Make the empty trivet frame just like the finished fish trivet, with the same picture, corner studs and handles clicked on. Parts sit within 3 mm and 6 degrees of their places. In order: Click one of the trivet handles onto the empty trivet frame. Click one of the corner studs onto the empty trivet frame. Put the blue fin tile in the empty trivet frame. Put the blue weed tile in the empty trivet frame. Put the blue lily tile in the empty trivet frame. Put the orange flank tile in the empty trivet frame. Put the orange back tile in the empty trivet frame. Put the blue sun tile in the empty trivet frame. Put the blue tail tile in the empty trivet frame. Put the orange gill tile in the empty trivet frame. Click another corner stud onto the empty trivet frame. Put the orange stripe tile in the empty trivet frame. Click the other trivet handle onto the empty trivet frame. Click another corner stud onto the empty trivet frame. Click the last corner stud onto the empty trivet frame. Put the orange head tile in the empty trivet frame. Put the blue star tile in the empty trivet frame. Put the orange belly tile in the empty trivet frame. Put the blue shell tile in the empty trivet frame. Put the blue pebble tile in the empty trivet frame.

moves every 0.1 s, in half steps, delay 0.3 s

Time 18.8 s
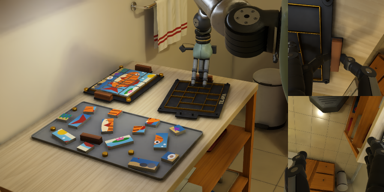C526 R623641598501600500403501525126t500425645i523574647m500574647r477574647e685539566 L550685666501600500531500595013t500515644i523413641m500485646r477413641e530567604

Li500499499m500499500r500499499
hold
Lt500501500m500500499
Lt500503499m500498499
L501496496t500506500i500496498m500496499r500496498
L503482496t500506501i500490493m500495500r500490493
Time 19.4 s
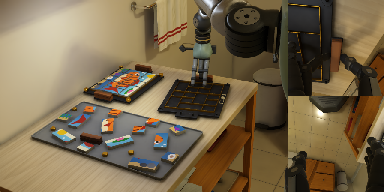C526 R623641598501600500403501525126t500425645i523574647m500574647r477574647e685539566 L550685666501600500531500595019t500518644i523413641m500482646r477413641e531567605

L501468496t500504501i500489492m500497501r500489492
L493462493
L480468486i500493494r500493494
L460480474500498500500
L438492461
